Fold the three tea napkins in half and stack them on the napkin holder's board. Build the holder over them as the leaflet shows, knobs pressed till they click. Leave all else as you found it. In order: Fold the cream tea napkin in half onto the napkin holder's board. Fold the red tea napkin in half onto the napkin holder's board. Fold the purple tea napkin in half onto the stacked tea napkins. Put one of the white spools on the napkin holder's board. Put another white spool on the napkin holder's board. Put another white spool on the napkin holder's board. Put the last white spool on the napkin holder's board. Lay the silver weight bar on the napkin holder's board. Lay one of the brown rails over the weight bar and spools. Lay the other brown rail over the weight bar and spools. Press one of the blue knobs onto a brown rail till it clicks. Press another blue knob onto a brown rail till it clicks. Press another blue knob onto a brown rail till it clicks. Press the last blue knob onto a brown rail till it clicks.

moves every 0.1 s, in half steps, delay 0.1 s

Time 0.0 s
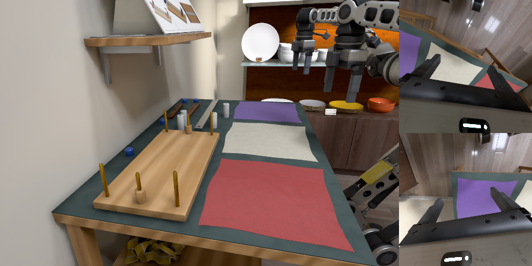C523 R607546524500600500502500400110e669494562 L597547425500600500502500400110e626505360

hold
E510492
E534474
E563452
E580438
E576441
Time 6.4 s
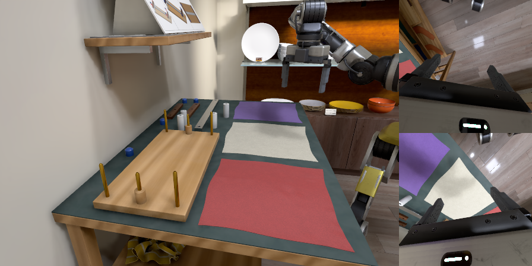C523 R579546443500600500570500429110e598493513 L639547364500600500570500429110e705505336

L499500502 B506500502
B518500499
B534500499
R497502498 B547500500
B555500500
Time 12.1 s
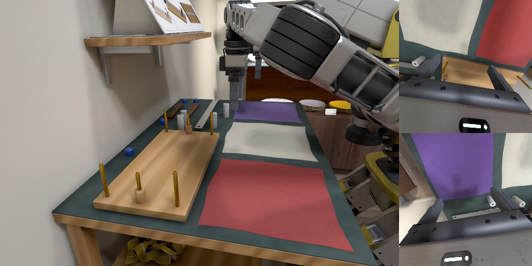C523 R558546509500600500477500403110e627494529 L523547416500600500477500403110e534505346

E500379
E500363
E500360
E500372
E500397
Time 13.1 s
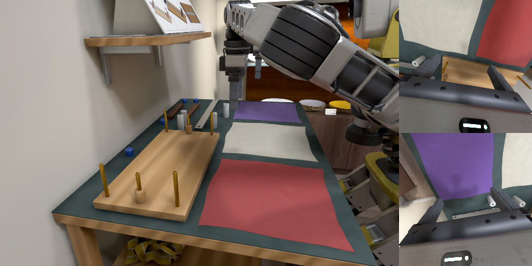C523 R558546509500600500477500403110e627494529 L523547416500600500477500403110e534505346

hold
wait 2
E502512
E507538
E513572
E519603
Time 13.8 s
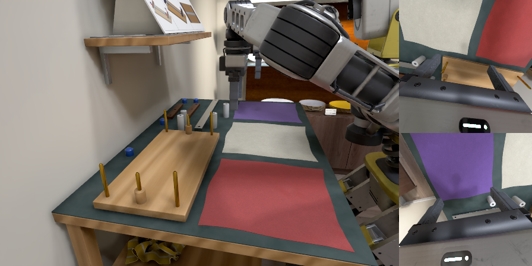C523 R558546509500600500477500403110e627494529 L523547416500600500477500403110e534505346

E522621
E522622
E519605
E513573
hold
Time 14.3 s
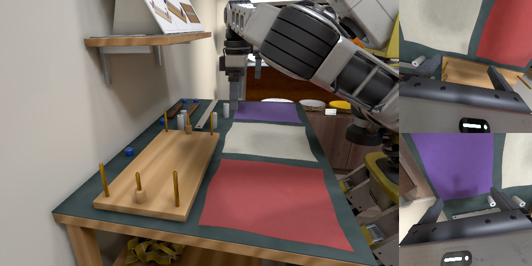C523 R558546509500600500477500403110e627494529 L523547416500600500477500403110e534505346

hold
hold
hold
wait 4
R503500503
R506500507498502500500
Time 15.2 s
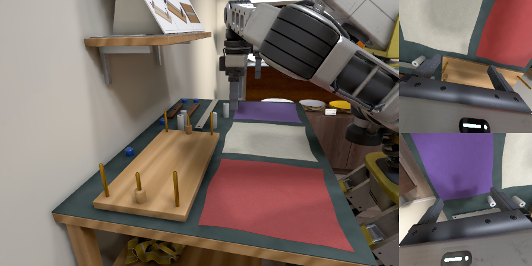C523 R558546509500600500477500403110e628494529 L523547416500600500477500403110e534505346

R509502510497502503500
R511504514495502503500e522512507
R514504517495502503500e527516508
R517506519493502506500e529524512
R519510518491502506500e532532515
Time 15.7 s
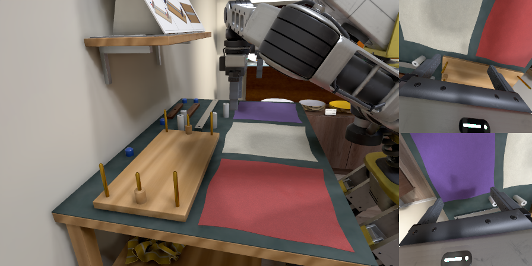C523 R561547513497600496475495403110e634499532 L523547416500600500477500403110e534505346

R518514516489500507500e532536515
R518518514487500507500e533544517
R517520510485498508500e529550518
R515524505483494506500e525554519
R511528495483490508500e519560518
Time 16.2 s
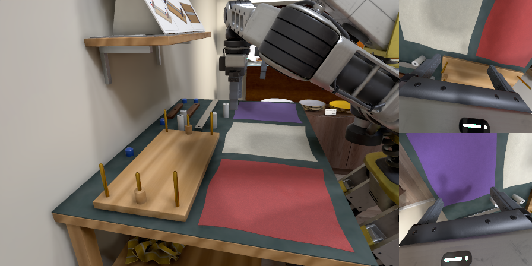C523 R566551516490598484476482405110e642511537 L523547416500600500477500403110e534505346

R505530488483488508500
R499532480481484508500
R495532468482480510500e492570516
R488530458484474512500e479574517
R484526448486470511500e467568516
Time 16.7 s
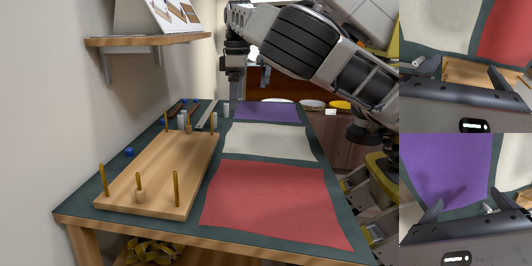C523 R566559511486593466493465407110e642530541 L523547416500600500477500403110e534505346

R480522441486466510500e456566513
R478518435488462511500e445558509 Le500500500
R477512429493460512500e436544507
R478506423497458513500e429534502
R482502422501456512500e424524500
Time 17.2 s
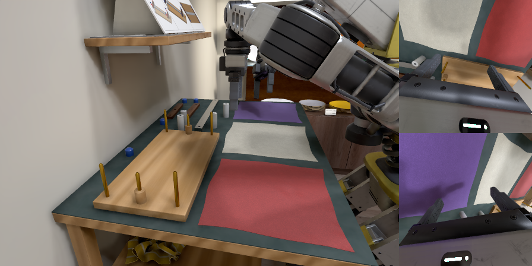C523 R560564493491588453528457414110e626543544 L523547416500600500477500403110e534505346

R486500423503454514500e421512494
R489498427507454513500e424498493
R494498430511454512500e421486488
R497498435515456513500e422478483
R501498442517458512500e427472480
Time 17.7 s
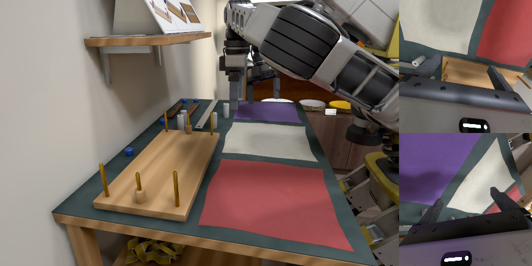C523 R557564473500590457566468433110e604542541 L523547416500600500477500403110e534505346

R503498452519460510500e436462480
R507502459521462509500e443458476 Le501498498
R507504468521466509500e451456475
R506502474523470509500e455456474
R506502480522472507500e461454474
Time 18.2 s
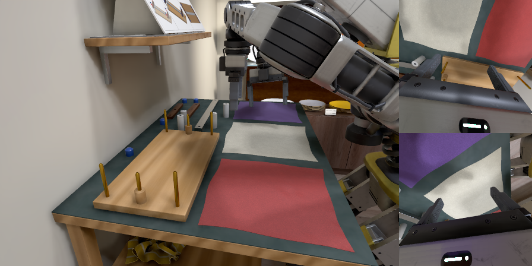C523 R558565462504597476589486456110e589531534 L523547416500600500477500403110e534505346

R505502486520476508500e472456478
R504504493518480506500e478460476
R505502495517484504500
R503502497515488503500e483472481
R501502498511490504500
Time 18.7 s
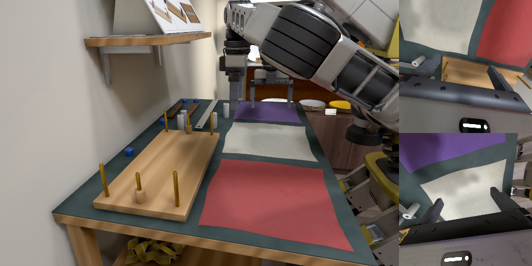C523 R560565459502600495596497473110e583521529 L523547416500600500477500403110e534504346

R500500500507492503500e496482491
R500500500504496501500
R500500500
hold
hold
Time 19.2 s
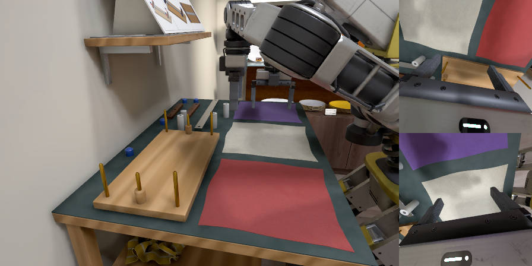C523 R560565459500600500597500477110e582519527 L523547416500600500477500403110e534504346

R500502500500500500496 L510506498500486500496
R500506500500500500491 L519512495500474500491
R500506500 L523514494500468500500
R500506500500500500496 L524514496500468500496
R500506500 L524514496500468500500
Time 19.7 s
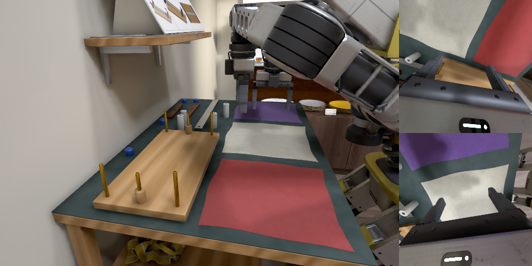C523 R560567459500600500597500477097e582520527 L527550415500600500498500400097e534504344

R500506500500500500495 L523514494500468500495
R500506500 L523514494500468500500
R500506500500500500496 L524514496500468500496
R500506500 L524514496500468500500
R500506498500500500496 L524514496500468500496
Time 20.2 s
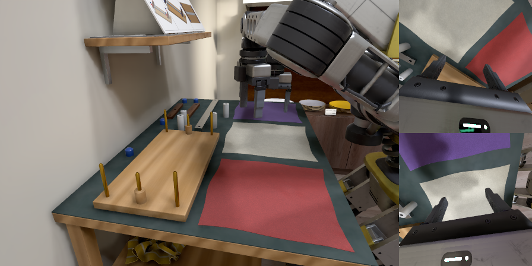C523 R560568459500600500597500477088e581520527 L534554414500600500528500404088e536503342

R500506498 L523514494500468500500e509488494
R500506500500500500495 L523514494500468500495
R500506500 L523514494500468500500
R500506500500500500496 L524514496500468498496
R500506500 L522516497501468498500
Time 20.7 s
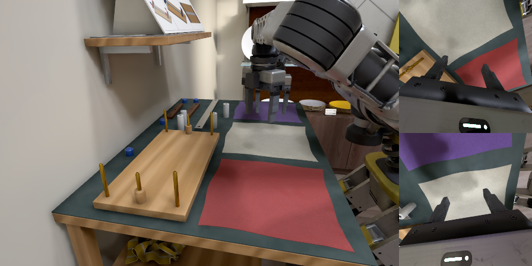C523 R560570459500600500597500477075e581521527 L540558412500600500555500417075e537501340

R500508500500500502494 L518520496500468500494
R500510500 L516524496500468500500
R500510500500500500494 L514526499500468500494
R500510500 L512528497500468500500
R500510500500500500495 L510530498500468500495e502494501
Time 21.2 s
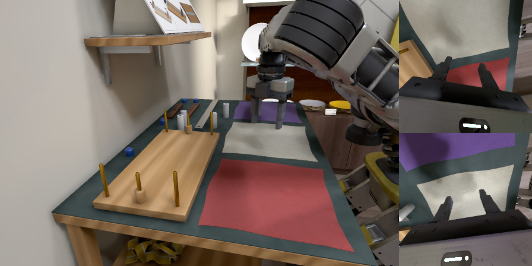C523 R560572459500600500597500477063e581522528 L544564412500600500578500437063e537500340

R500510498 L508530498500468500500
R500510500500500500494 L508530498500468500494
R500512500 L508532498500468500500
R500512500500500500494 L508532500500468500494
R500512498 L508532500500468500500
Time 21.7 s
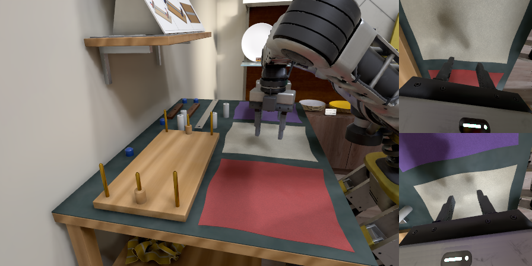C523 R560575459500600500597500477046e580524528 L547573411500600500593500463046e537500342

R500510498 L508530498500470500500
R500506500 L506518499500480500500
L500506500
hold
L500500500
R500502500 L500502502
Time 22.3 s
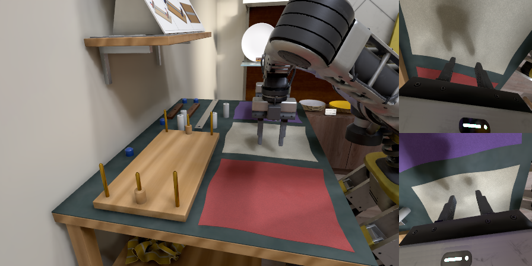C523 R560577459500600500597500477046e580525528 L547577411500600500597500477046e537501343

R499512506 L499512506
R499524513 L498522511
R498528517 L497528513
R499526515 L495526514502502500500e492506518
R500516508 L498518509
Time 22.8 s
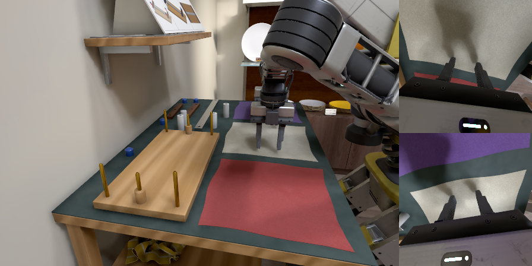C523 R559582462500600500597500477046e582528530 L547582414500600500597500477046e534502347

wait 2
R500500500
hold
R500502500 L500500500
L500502500
R500502500 L500504500
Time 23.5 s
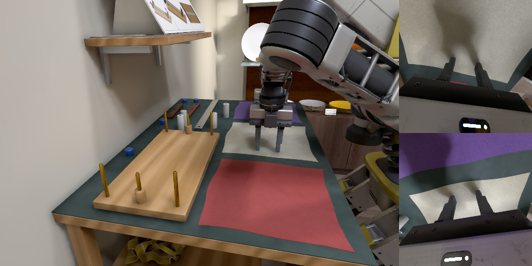C523 R559583462500600500597500477046e583529530 L547583414500600501597500476046e534503347

R500502500
R500504500 L500502500
L500502500
L500504500
hold
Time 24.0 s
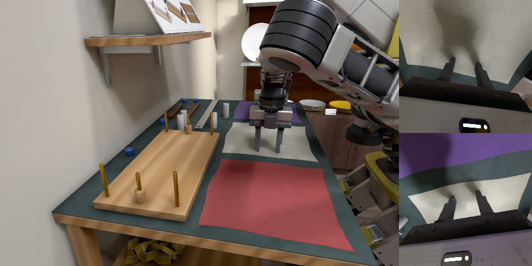C523 R559584462500600500597500477046e583529530 L547584414500600501597500476046e534503348

hold
R500502500
L500504500
R500502500
hold
R500504500
hold
R500504500500500498495 L500504500500500500494
hold
R498502500
hold
